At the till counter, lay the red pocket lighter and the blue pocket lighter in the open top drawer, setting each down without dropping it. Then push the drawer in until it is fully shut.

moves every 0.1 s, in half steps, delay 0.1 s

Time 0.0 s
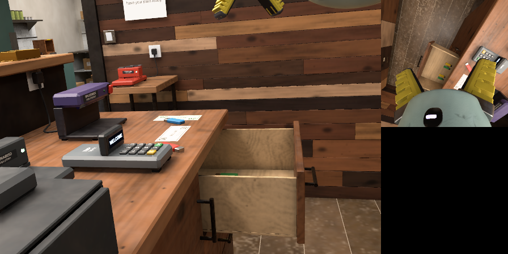C515 R529494445505599485407499464087e531453492

hold
R498502500
R488508503498498496500
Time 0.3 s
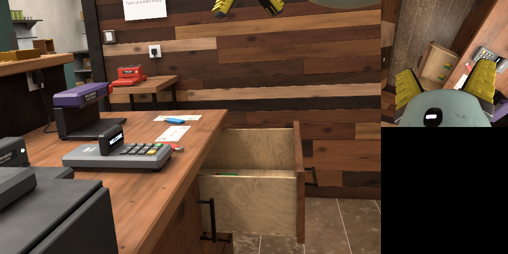C515 R529494445505599485407499464087e531453492

R472516506497494490500
R449528511493490484500
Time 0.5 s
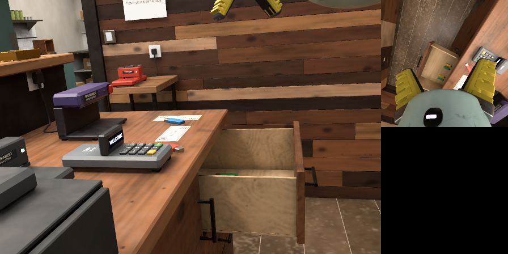C515 R528495446507598484407501463087e530454492

R431538518489488479500e436530530
R416548527483488477500e423538544
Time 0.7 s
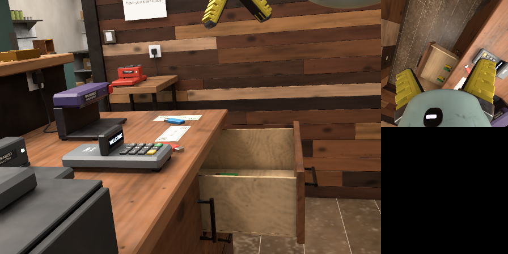C515 R522499447514597482409506459087e526456494

R406556537477488475500e421546558
R399564546469490474500e420558572
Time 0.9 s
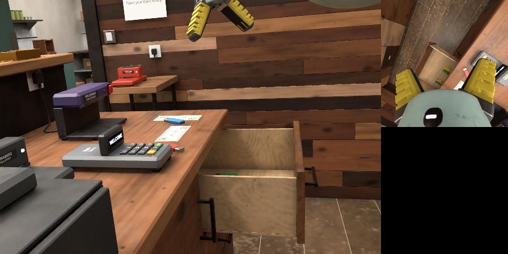C515 R514504450523594477411511455087e519460498

R395568556463496480500e425566584
R398572566461502484500e433572590
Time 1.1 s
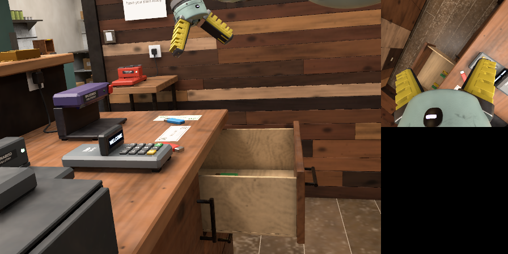C515 R503511455532589467414513451087e510465505

R408572573463504490500e445572589
R416566575464508496500e459568588
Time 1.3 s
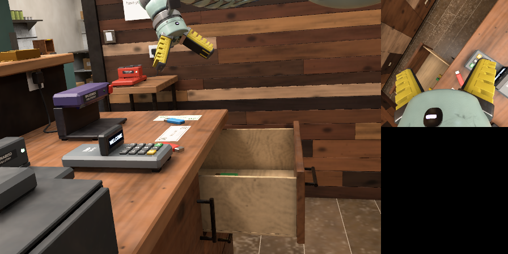C515 R494518462536582455414511450087e503472513

R430560570468512500500e473558583
R444550561476512503500
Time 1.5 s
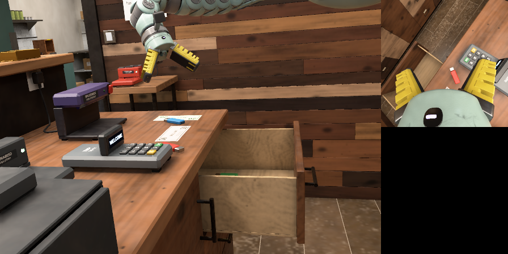C515 R486525470536575445413506452087e499479522

R463536546484508503500
R481522525492506502500
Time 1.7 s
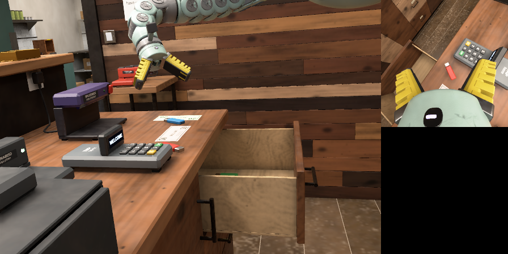C515 R480529476533571438411502455087e497484530

hold
R498500500
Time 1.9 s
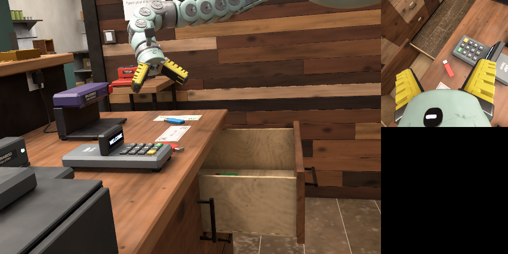C515 R479531478531569435410500457087e497487533

hold
hold
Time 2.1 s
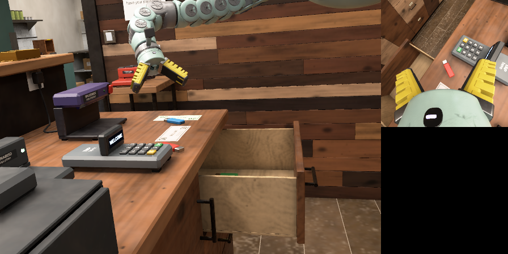C515 R479531478531570435410500457087e497487533

R500502500
R500512500e498508502
R500526500e498524502
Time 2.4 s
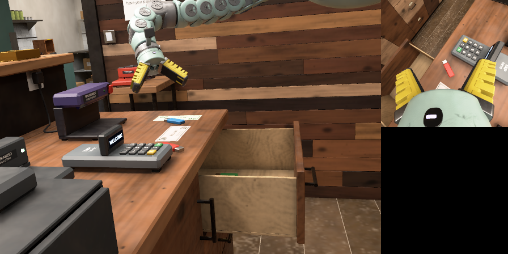C515 R479531478531570435410500457087e497487533

R500542500e500542502
R500554500e500550500
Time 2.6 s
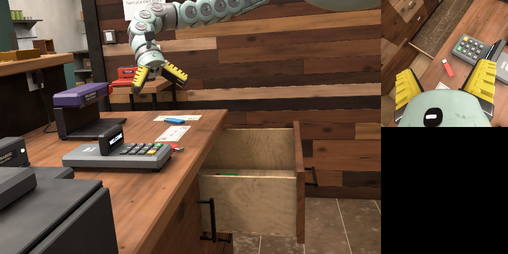C515 R479534478531570436410500457087e497489533

R500562500e498552500
R500558500e500550500
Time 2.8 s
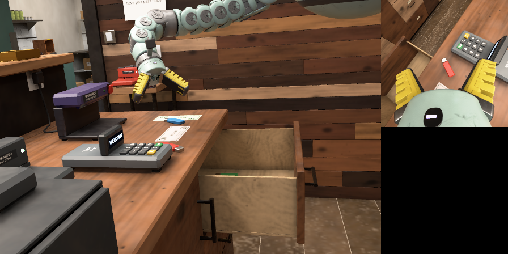C515 R479539478531570435410500457087e496494533

R500548500e500550500
R500540500e502548500
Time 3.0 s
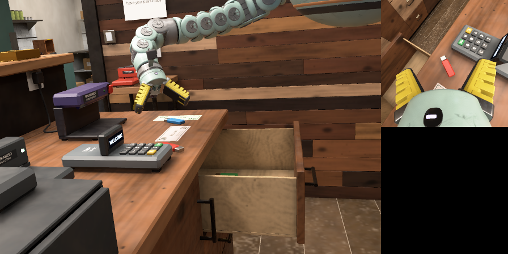C515 R479546478531570435410500457087e496499533

R500528500e502540500
hold
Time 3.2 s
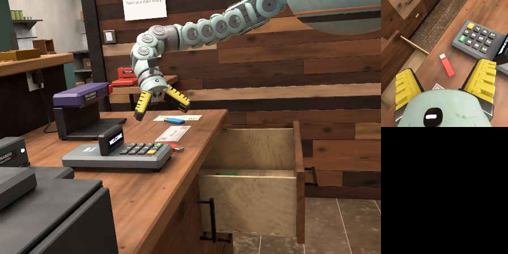C515 R479550478531570435410500457087e496504533

hold
hold
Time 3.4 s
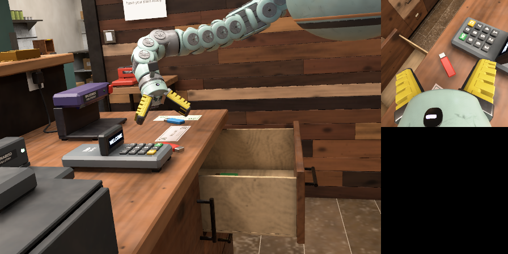C515 R479552478531570435410500457087e497507533

R500502500
hold
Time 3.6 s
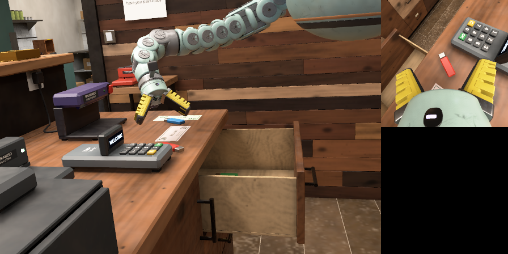C515 R479551478531570435410500457087e497507533

hold
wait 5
R502514494498504500460
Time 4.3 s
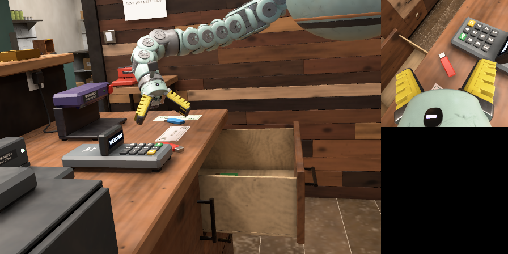C515 R479552478531570435410500457087e497507533

R507528486496508500460
R511546479494512498460
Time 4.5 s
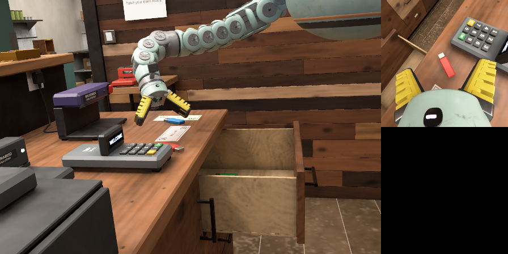C515 R479553477530569434409500458087e497507533

R511554475494512498500
R509552478496510500462
